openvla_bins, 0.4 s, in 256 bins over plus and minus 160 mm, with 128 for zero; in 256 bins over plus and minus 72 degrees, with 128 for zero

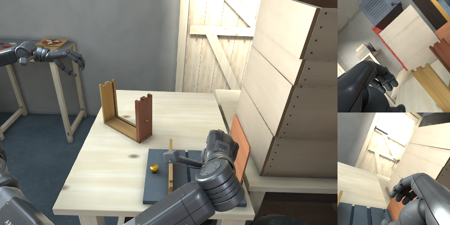R 107 108 656, -6 37 93, 37 -86 36, 44, tips 15 18 124, 21 77 125, 4 76 125, -12 77 122, -28 79 109. L -406 -187 1066, 64 64 43, -77 53 35, 36, tips 15 -22 124, 21 -72 125, 4 -72 125, -13 -73 122, -28 -75 109. Base. Camera 642, 4 -85 -53

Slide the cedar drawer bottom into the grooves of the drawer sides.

157 145 115 137 133 155 117 128 128 128 128 128 128 128 128 128 128 128 128 128 128 128 128 128 128 128 128 128 94 128 128 128 128 128 128 128 128 128 128 128 128 128 128 128 128 128 128
